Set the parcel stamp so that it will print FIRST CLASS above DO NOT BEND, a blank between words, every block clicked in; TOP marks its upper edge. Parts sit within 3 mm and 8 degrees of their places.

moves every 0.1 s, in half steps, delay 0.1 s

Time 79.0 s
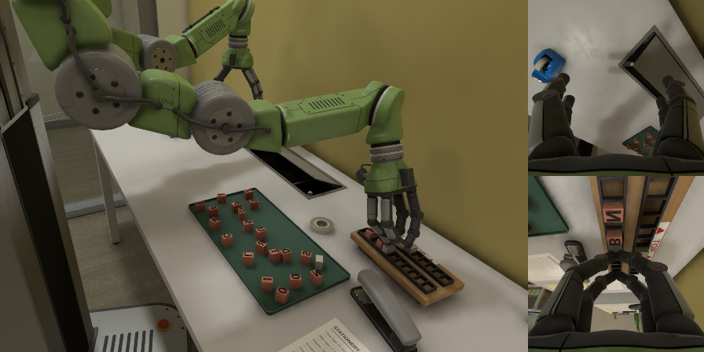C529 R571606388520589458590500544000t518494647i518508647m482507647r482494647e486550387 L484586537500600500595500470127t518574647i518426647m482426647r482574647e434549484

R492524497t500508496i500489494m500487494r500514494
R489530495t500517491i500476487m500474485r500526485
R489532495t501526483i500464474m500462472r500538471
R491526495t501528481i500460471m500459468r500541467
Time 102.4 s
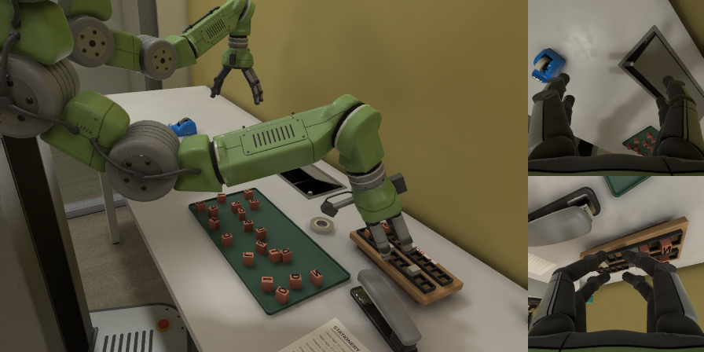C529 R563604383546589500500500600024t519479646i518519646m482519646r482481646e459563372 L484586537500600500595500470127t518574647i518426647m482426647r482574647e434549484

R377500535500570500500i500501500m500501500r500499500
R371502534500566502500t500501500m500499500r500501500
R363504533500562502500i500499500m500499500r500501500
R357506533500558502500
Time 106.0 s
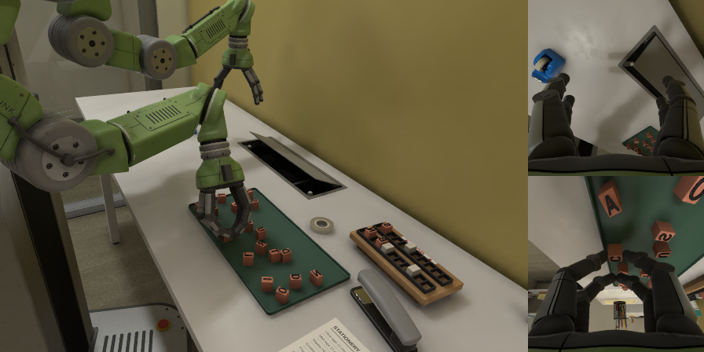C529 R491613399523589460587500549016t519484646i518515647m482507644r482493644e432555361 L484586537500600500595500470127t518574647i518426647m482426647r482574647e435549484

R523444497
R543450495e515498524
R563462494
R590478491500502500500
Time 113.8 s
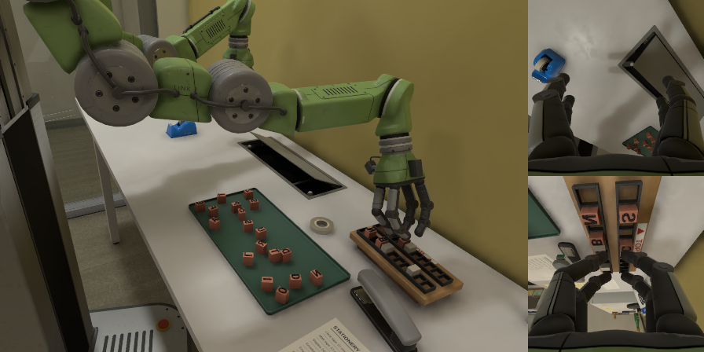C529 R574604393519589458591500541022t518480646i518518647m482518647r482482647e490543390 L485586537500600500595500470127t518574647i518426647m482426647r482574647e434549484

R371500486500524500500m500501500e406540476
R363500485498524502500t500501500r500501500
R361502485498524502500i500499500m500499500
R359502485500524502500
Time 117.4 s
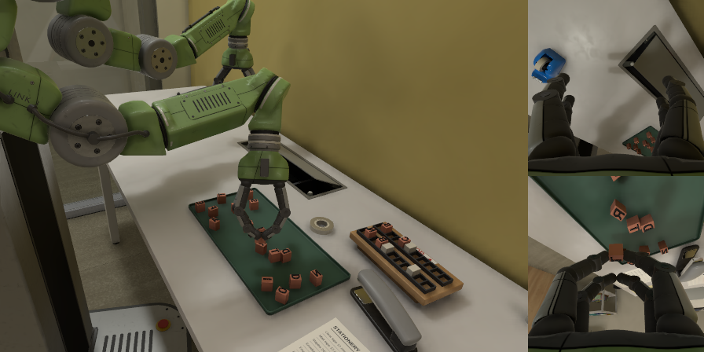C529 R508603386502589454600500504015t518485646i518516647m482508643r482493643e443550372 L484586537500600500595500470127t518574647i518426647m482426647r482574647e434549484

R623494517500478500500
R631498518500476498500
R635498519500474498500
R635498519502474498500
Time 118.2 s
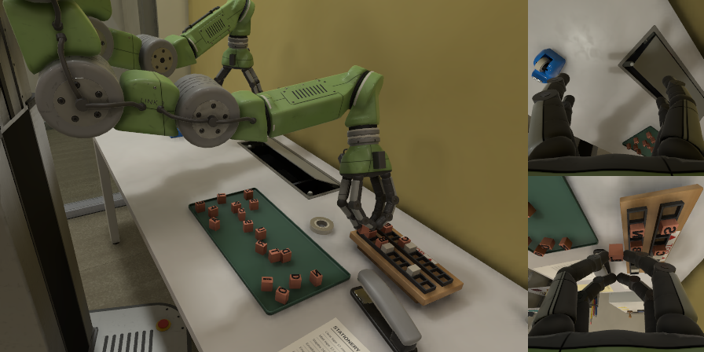C529 R562601394514589456594502534015t518485646i518516647m482508643r482493643e482547389 L484586537500600500595500470127t518574647i518426647m482426647r482574647e434548484

R567504510502486496500
R542500505502490496500
R520502500
R508504501
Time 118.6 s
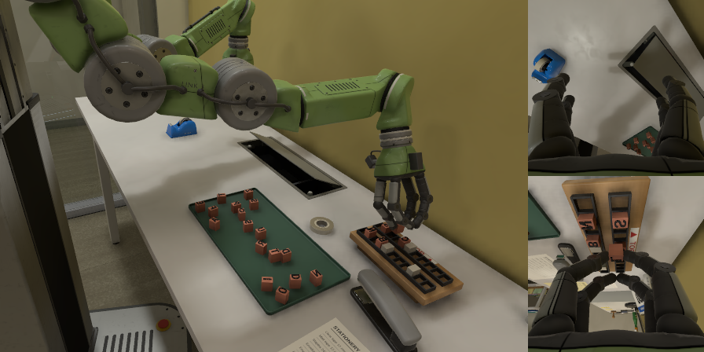C529 R578602397519589458590501543015t518485646i518516647m482508643r482493643e494541393 L485586537500600500595500470127t518574647i518426647m482426647r482574647e434548484

R502504500
hold
R498500498500498500500
hold
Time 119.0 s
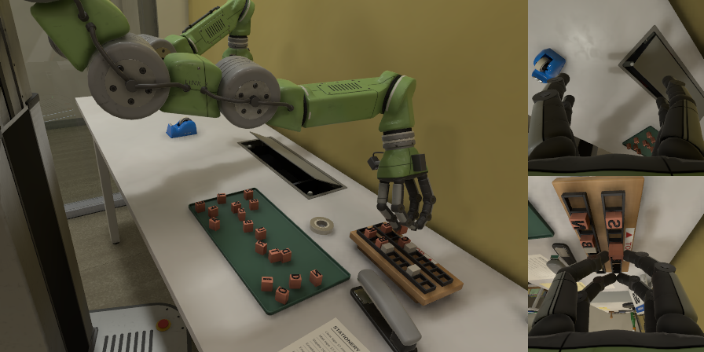C529 R579603397520589458590500544015t518485646i518516647m482508643r482493643e495541393 L484586537500600500595500470127t518574647i518426647m482426647r482574647e434548484

hold
R496506500t500515494i500479491m500489495r500510495
R496516500t500524488i500465481m500476486r500523486
R496520500t500530483i500458473m500470480r500530480
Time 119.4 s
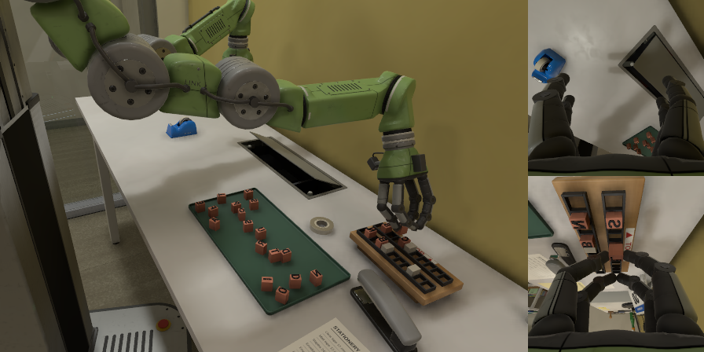C529 R579603397521589458589500545015t518485646i518516646m482507643r482494643e495541393 L484586537500600500595500470127t518574647i518426647m482426647r482574647e434548484

R498518500
R498514500t501530482i500458472m500471480r500529480
R498510498t501530483
R496508498
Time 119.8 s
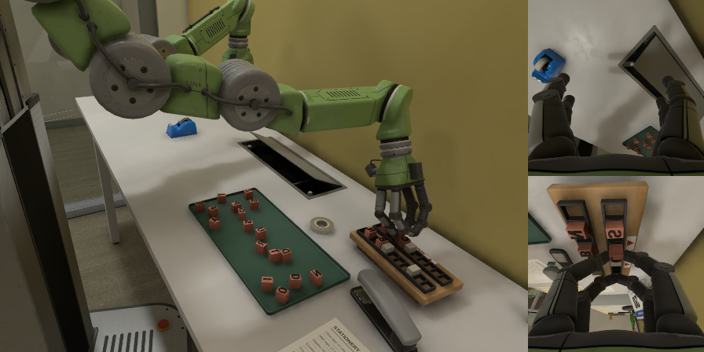C529 R579607397520589458589500545013t518486646i518516646m482505642r482496642e495542393 L484586537500600500595500470127t518574647i518426647m482426647r482574647e434548484

R496508498
R496508498
hold
hold
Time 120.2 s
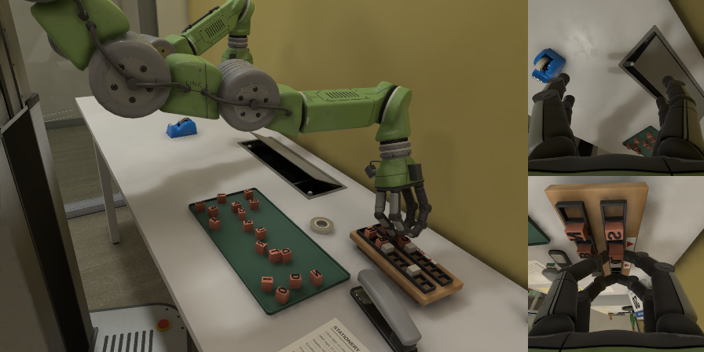C529 R579608397521589459589500545013t519486646i518515646m482505642r482495642e495542393 L484586537500600500595500470127t518574647i518426647m482426647r482574647e434548484

R496500498
R496492498
R496488498
R498482498
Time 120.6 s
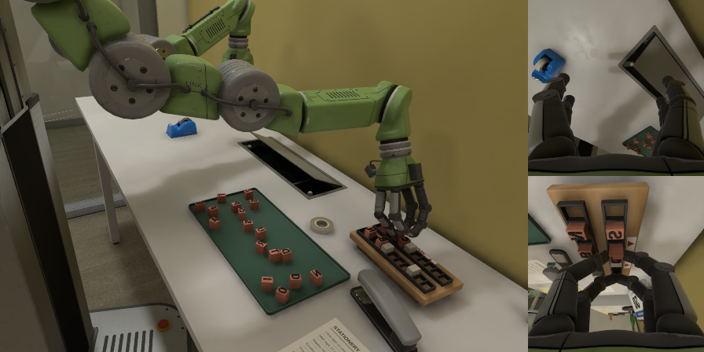C529 R579607397520589459589500545013t519486646i518515646m482505642r482495642e495542393 L485586537500600500595500470127t518574647i518426647m482426647r482574647e434548484

hold
hold
hold
hold
R498502500500498500500
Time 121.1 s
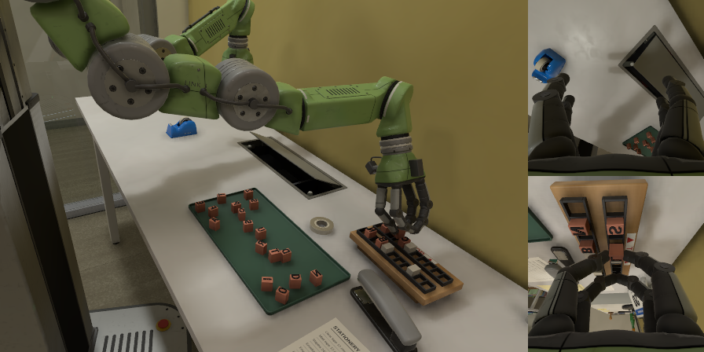C529 R579606397521589458589500545013t519486646i518515646m482505642r482495642e495542393 L484586537500600500595500470127t518574647i518426647m482426647r482574647e434548484

R496504500
R496506500t499530483i501458473
R498506498
R498508498
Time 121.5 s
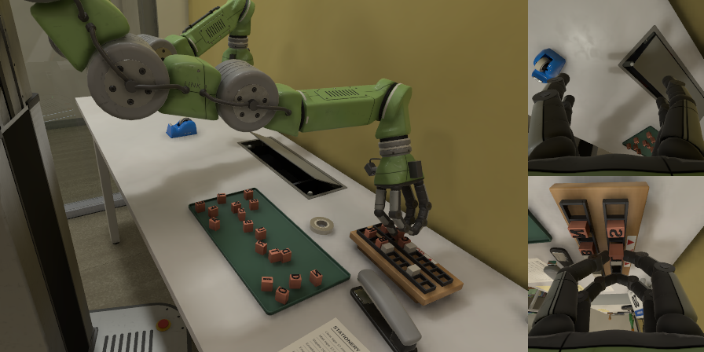C529 R578607398521589459589500546013t519486646i518515646m482505642r482495642e495542393 L484586537500600500595500470127t518574647i518426647m482426647r482574647e434548484

R498508498
R498506498
R498506498
hold
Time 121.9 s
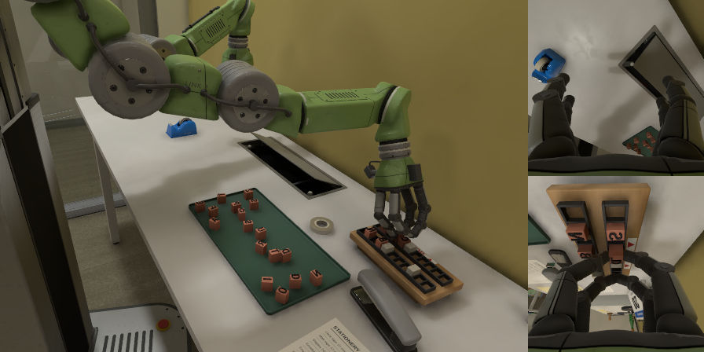C529 R579608397521589459589500546013t518486646i518515646m482505642r482495642e495543393 L484586537500600500595500470127t518574647i518426647m482426647r482574647e434548484

R498506500
hold
hold
hold
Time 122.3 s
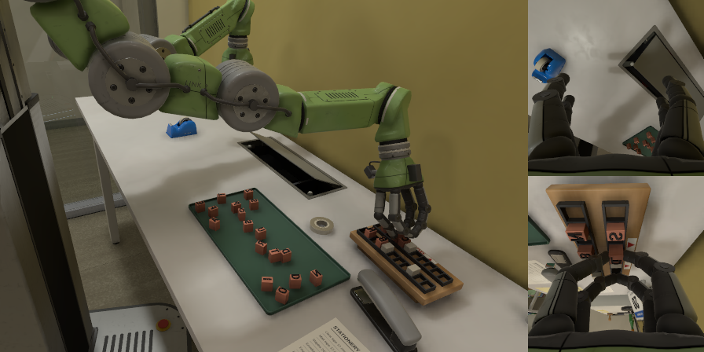C529 R579609398521589459589500546013t518486646i518515646m482505642r482495642e495543393 L484586537500600500595500470127t518574647i518426647m482426647r482574647e434548484

hold
R496496498t500520490i501470485m500480488r500520488
Rt500505498i500492498m500495498r500505498
Rt500499500i500501500m500501500r500499500
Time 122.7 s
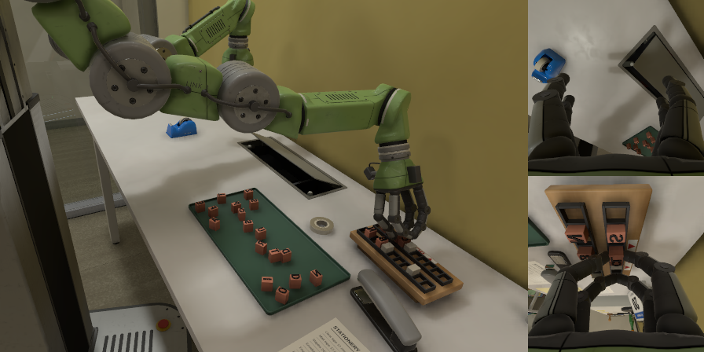C529 R578609398521589459589500546014t518486646i518516646m482505642r482495642e495543393 L484586537500600500595500470127t518574647i518426647m482426647r482574647e434548484

Rt500499500m500501500r500499500
Rt500498500i500501500m500501500r500499500
Rt500498500i500501500m500502500r500498500
R498496498t500496500i500504500m500507501r500493501
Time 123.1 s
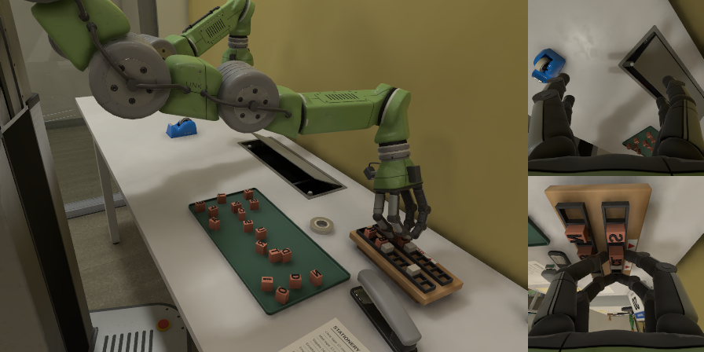C529 R578609398521589459589500546019t518483646i518518647m482508643r482493643e495543393 L484586537500600500595500470127t518574647i518426647m482426647r482574647e434548484

R498494498t500496500m500509502r500490502
R498488498i500502500m500509503r500490503
R498484498t501503500i500496500m500503503r500497503
R498480500i500495500m500499502
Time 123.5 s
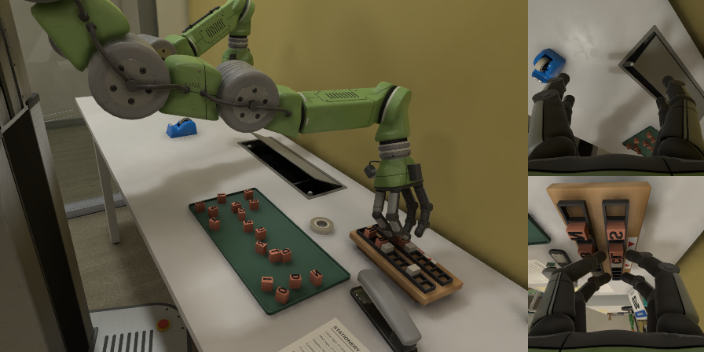C529 R578607397521589459589500546026t518479646i518521647m482517645r482483645e495543393 L484586537500600500595500470127t518574647i518426647m482426647r482574647e434548484

R498480500t500504500i500495500m500497501r500503501
R498486500t500504500i500494500m500495500r500504500
R498496498t500504500i500495500m500495500r500505500
Rt500504500i500494500m500495500r500505500
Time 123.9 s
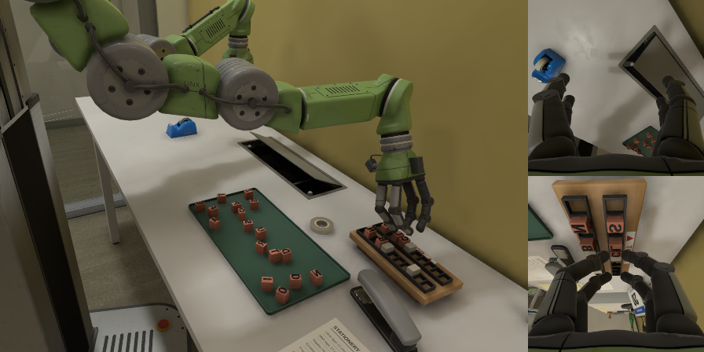C529 R579604398521589459589500546014t518485646i518515647m482513647r482486647e494542393 L484586537500600500595500470127t518574647i518426647m482426647r482574647e434548484

Rt500504500i500494500m500495500r500505500
Rt500504500i500494500m500495500r500505500
Rt500504500i500494500m500495500r500505500
Rt500504500i500495500m500496500r500505500
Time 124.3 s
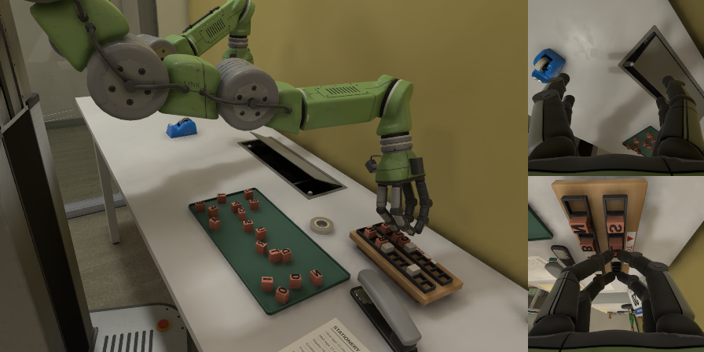C529 R579605398521589459589500546002t519490646i518508647m482508647r482492647e495542393 L484586537500600500595500470127t518574647i518426647m482426647r482574647e434548484

Rt500504501m500497500
R496498500t500503500i500498499m500498499r500502499
Rt500508496i500487493m500486493r500514493
Rt500504498i500493497m500492497r500508497
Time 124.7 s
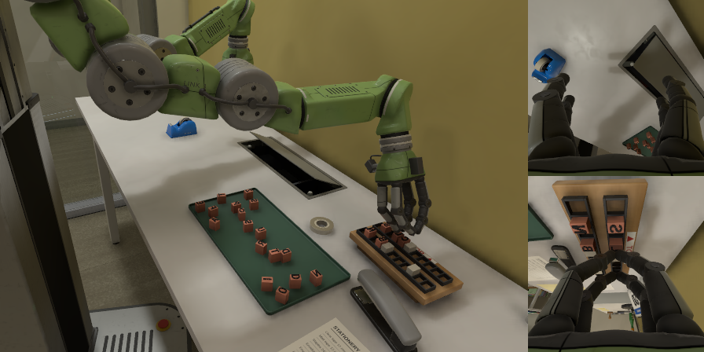C529 R578605398521589459589500546000t519493647i518506647m482507647r482493647e494542393 L484586537500600500595500470127t518574647i518426647m482426647r482574647e434548484

R496498498i500493497
hold
Rm500493497r500507497
R500500498i500494497
R502502496r500506497
R500506496t500503498m500494497
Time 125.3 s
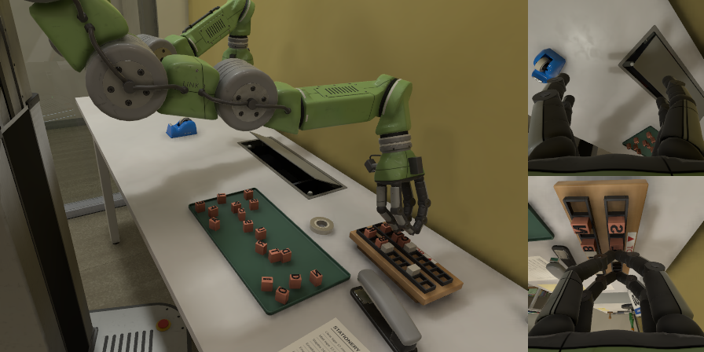C529 R578605398521589459589500546000t519493647i518505647m482506647r482494647e494542393 L484586537500600500595500470127t518574647i518426647m482426647r482574647e434548484

R497514496
R495520495
R493528495t500506497i500490496m500490495r500510495
R491532495m500489495
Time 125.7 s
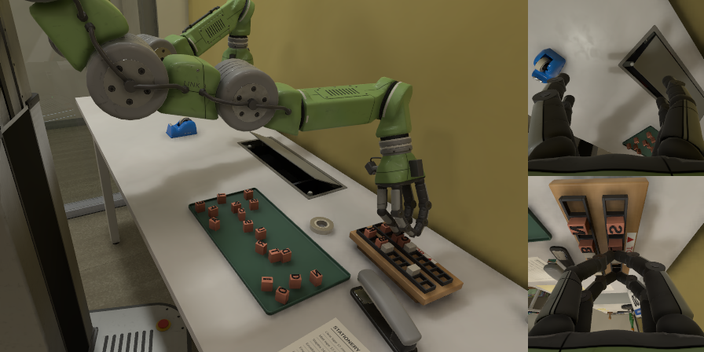C529 R579606397521589459589500546000t518492646i518505646m482506647r482494647e495542393 L484586537500600500595500470127t518574647i518426647m482426647r482574647e434548484

hold
R494518497t500507498r500510496
R500494498m500490495
R504482500i500489497m500489496r500511496
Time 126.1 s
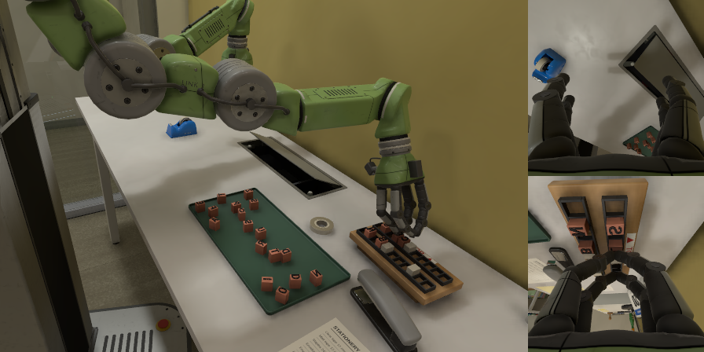C529 R579606397522589459589499546000t518492646i518505646m482506647r482494647e495542393 L484586537500600500595500469127t518574647i518426647m482426647r482574647e434549484

R504482500i500491497
Rt500508497i500489495m500488495r500512495
R494494497t500509496i500488494m500486494r500513494
R496496498i500487493m500485493r500515493
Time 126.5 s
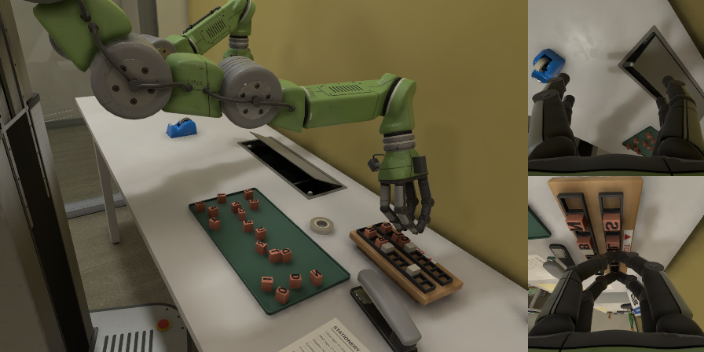C529 R580604398521589459589501546000t518493647i518504647m482506647r482494647e495541393 L485586537500600500595500470127t518574647i518426647m482426647r482574647e434548484

R494498499t500507496i500489494m500488494r500512494
R486500502t500500498i500499497m500498497r500503497
R469500508t500492500i500510500m500509499r500492499
R450500514500504500500t500489501i500514501m500513500r500487500
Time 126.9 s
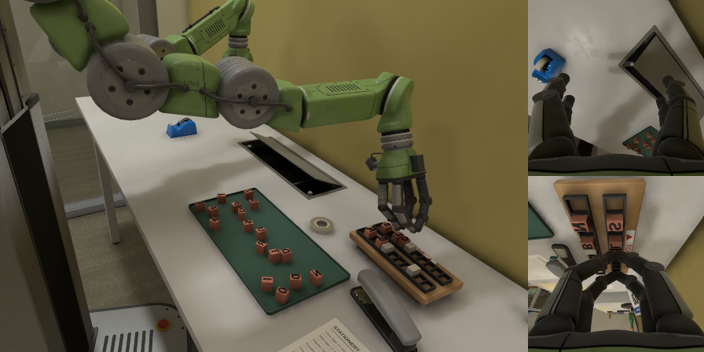C529 R578603398521589459589500546000t518492646i518504646m482506647r482494647e494542393 L484586537500600500595500470127t518574647i518426647m482426647r482574647e434548484

R429498519500506500500t500491501
R408498527500508500500i500507500m500506500r500493500
R391500531500508500500m500502500r500498500
R377500537500510500500
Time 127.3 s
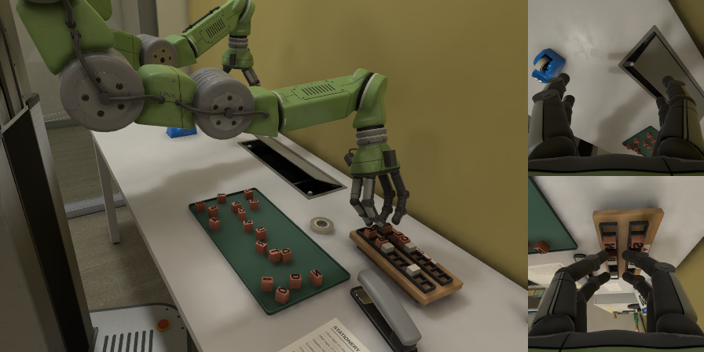C529 R564603402520589458590500543019t518482647i518517647m482518647r482483647e483547392 L484586537500600500595500470127t518574647i518426647m482426647r482574647e434548484

R370500538500510502500
R368500540500510502500
R368502540500512502500
R366504540500512502500
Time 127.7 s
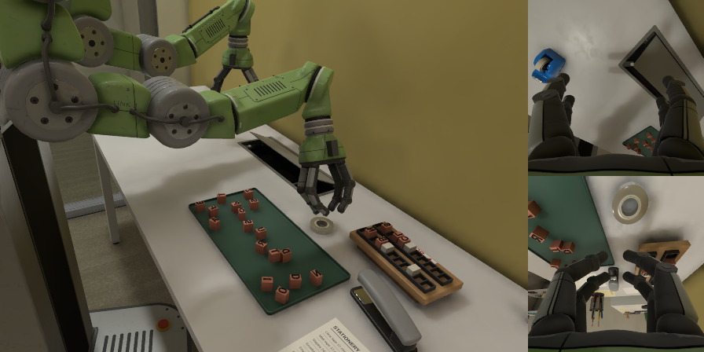C529 R538603410518589457593499537020t518482647i518518646m482518647r482482647e465550390 L484586537500600500595500470127t518574647i518426647m482426647r482574647e434548484

R372510539500510502500
R383518536500510502500
R400526530500510502500
R419528522500508504500
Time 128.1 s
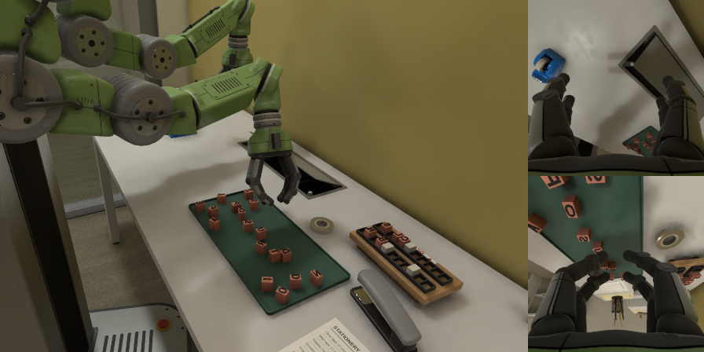C529 R511605418515588456595499531020t518482647i518518646m482518647r482482647e452548386 L484586537500600500595500470127t518574647i518426647m482426647r482574647e434548484

R439526517
R460520511502504502500
R477512505
R490506501
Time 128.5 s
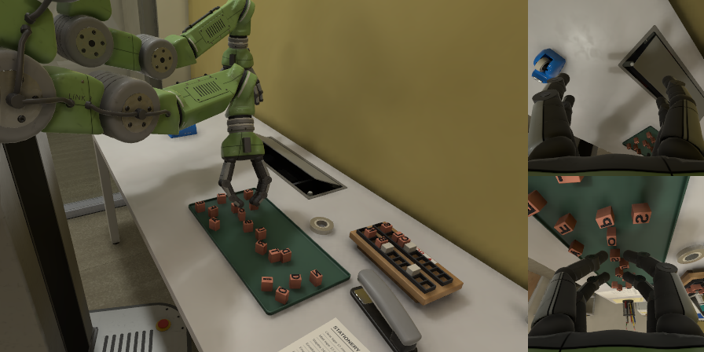C529 R498610422513589455596500527020t518482647i518518646m482518647r482482647e448548385 L484586537500600500595500470127t518574647i518426647m482426647r482574647e434548484

hold
hold
hold
R500512498
